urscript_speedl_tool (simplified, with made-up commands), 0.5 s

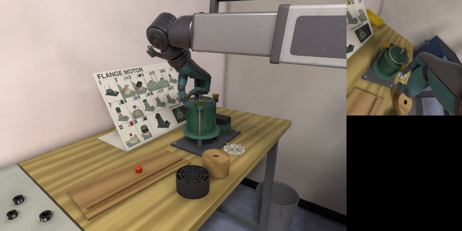R 52 188 665, -2 100 -2, 80 3 60, 11, tips 16 25 121, 15 65 123, 7 36 87, -9 32 78, -18 32 70. Base. Camera 1194, -1 33 94, 100 4 0

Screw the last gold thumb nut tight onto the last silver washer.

speedl(in_tool([0.023, 0.006, 0.000, 0.00, 0.00, 0.00]), a=5)
rq_move(211)
set_thumb([0.000, 0.000, 0.000])
set_index([-0.002, 0.008, -0.002])
set_middle([0.000, 0.000, 0.000])
set_ring([0.000, 0.000, 0.000])
set_little([0.000, 0.000, 0.000])
set_base([0.000, 0.000, 0.000])
